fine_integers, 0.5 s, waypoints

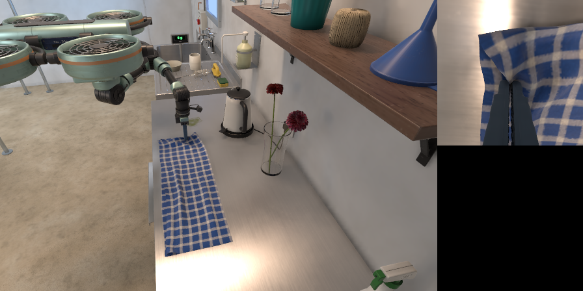R 372 -47 22, 0 -1 -100, 0 -100 1, 2. Camera 310 -1120 784, 17 77 -61, 98 -22 -1
37182,-4714,2208,31339,-15,10,247

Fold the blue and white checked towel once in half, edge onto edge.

39195,-3009,3720,31399,-25,58,26
